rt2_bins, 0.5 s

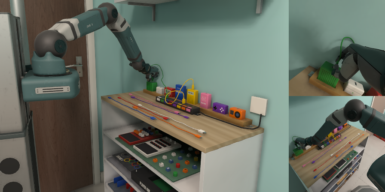R 647 490 92, 22 51 -84, 89 24 38, 2, tips 16 34 106, 18 57 109, 6 45 63. Base. Camera 89 -1000 376, 31 92 -24, 95 -32 1

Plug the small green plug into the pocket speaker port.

0 126 132 129 128 132 128 255 128 128 128 128 128 128 128 128 128 128 128 128
